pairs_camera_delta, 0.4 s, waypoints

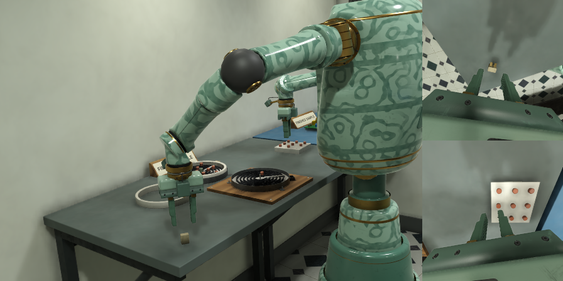R 325 -27 2005, 8 97 22, 39 -24 89, 24. L -72 206 1228, 6 97 24, 97 -12 22, 40. Base. Camera 551, -7 -97 -23

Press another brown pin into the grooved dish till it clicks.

R: position x=+8 y=+15 z=+19 rotation rx=+0.3 ry=+0.0 rz=+0.0 | L: position x=+0 y=+0 z=+0 | base forward=+0 left=+0 turn_left=+0.0
